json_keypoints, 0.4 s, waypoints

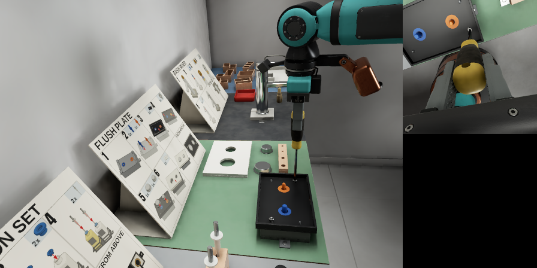R 478 -428 230, 0 0 -100, -46 -89 0, 31. Camera 772 187 552, -8 -89 -45, -98 15 -10
{"arm": {"points": [478.1, -428.9, 349.6, 490.0, -405.8, 229.7, 466.3, -451.0, 229.5]}}

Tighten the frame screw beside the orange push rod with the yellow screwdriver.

{"arm": {"points": [478.1, -428.3, 355.6, 482.0, -406.9, 235.6, 474.2, -449.0, 235.5]}}
